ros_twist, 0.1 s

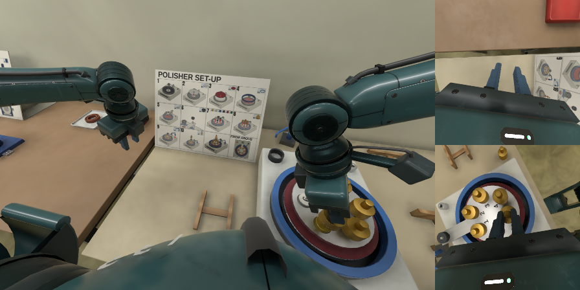R 273 -173 972, -14 -51 -85, -96 26 0, 15. L 392 345 934, 10 33 -94, 96 -26 1, 27. Base. Head 12 45. Camera 109 17 1266, 69 15 -71, 21 -98 0

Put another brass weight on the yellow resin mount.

right_twist: {linear: {x: 0.004, y: 0.002, z: -0.033}, angular: {x: 0.00, y: 0.00, z: 0.00}}
right_gripper: {position: 0.000}
left_twist: {linear: {x: 0.000, y: 0.000, z: 0.000}, angular: {x: 0.00, y: 0.00, z: 0.00}}
left_gripper: {position: 0.027}
cmd_vel: {linear: {x: 0.000, y: 0.000}, angular: {z: 0.00}}
head: {pan: 0.00, tilt: 0.00}
